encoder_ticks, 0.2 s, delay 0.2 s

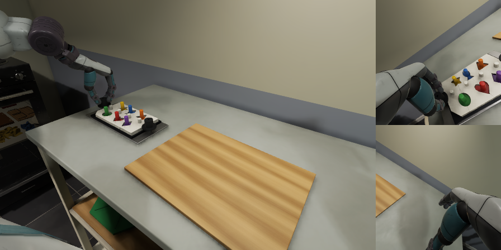R joints 10 66 83 126 80 -114 25, 383 -622 232, 1 0 -100, 94 -34 0, 119, tips 21 -14 152, 30 130 154, 6 130 155. L joints 148 60 -109 115 76 -55 41, 752 221 57, 0 0 -100, -94 34 0, 18, tips 21 -36 153, 34 -74 154, 8 -76 154. Torso joints 278. Camera 175 -281 362, 83 24 -51, 29 -96 3
2166,2803,2993,3481,2956,746,2332,119,21,-14,152,30,130,154,6,130,155,3727,2730,804,3353,2911,1423,2512,18,21,-36,153,34,-74,154,8,-76,154,278

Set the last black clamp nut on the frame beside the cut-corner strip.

2166,2803,2993,3481,2956,746,2332,119,21,-14,152,30,130,154,6,130,155,3726,2730,803,3354,2909,1423,2514,24,21,-33,153,34,-77,154,8,-80,154,278
